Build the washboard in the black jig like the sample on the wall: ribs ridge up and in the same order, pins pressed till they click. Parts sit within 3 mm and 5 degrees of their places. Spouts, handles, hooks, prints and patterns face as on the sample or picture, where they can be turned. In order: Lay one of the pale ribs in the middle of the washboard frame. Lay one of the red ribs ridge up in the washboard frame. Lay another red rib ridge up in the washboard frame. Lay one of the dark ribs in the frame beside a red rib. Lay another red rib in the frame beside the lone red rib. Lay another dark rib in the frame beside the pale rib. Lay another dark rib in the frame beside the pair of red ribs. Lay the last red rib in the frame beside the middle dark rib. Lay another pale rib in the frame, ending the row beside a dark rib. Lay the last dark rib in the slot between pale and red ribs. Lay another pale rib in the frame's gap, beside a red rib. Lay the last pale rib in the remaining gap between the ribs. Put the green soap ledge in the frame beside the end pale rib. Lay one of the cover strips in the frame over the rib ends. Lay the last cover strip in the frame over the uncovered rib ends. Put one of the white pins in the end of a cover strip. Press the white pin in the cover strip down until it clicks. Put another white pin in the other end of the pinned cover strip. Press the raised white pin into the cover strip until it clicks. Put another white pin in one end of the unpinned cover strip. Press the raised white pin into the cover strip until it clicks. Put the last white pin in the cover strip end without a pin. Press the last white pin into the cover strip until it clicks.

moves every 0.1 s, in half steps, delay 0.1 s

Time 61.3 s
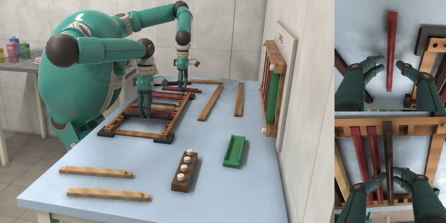C521 R484604524502600495478496403011t500484645i512513647m488512647e429539476 L521609625499600500476500403025t500522645i512480647m488479647e521522695

R497504500500500503500 L500506500
R500506500501500504500
R503506500501500504500
R502504499
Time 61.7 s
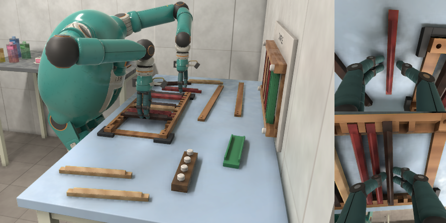C521 R484605524501600495478495403011t500484645i512513647m488512646e429539476 L521610625499600500477500403025t500522645i512479647m488479647e521523694

R502502499501500502500
hold
Li500499500
hold
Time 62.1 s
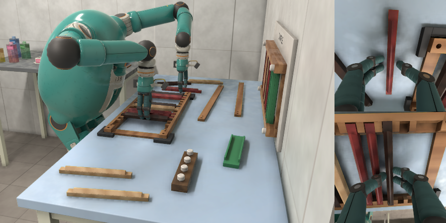C521 R484605524499600496478495402011t500484645i512513647m488512646e430540476 L521610625499600500476500403025t500522645i512479647m488479647e521523694

Rt500509497i500493497m500494498 Lt500496500i500504500m500504500
Rt500503499i500498499m500498499 Li500505500m500505500
Rt500499500i500501500m500501500 Lt500496500m500505500
Rt500498500i500502500m500502500 Lt500496500i500505500m500505500
Rt500498500i500502500m500502500 Lt500496500i500505500m500505500
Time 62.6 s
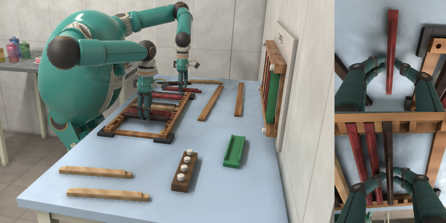C521 R484605524499600496478495403014t500483646i512514647m488513647e430540476 L521610625499600500476500403017t500518645i512483647m488483647e521523694

Rt500498500i500502500 Lt500496500i500505500m500505500
Lt500499500i500501500m500501500
Rt500498500 Lt500496498i500503498m500503498
Lt500491496i500506497m500506497
Rt500497500 Lt500489495i500508497m500508497
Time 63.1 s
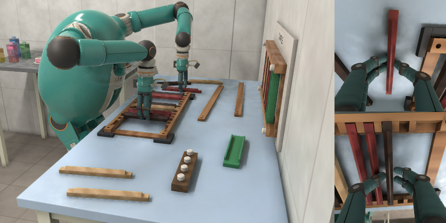C521 R484605523499600496478495403016t500482645i512516647m488515647e430540476 L521610625499600500476500403013t500516646i512486647m488486647e521523694

Lt500490496
R501494502 L500492500
R500484500t500497501 L500484500
R499472498 L499472498
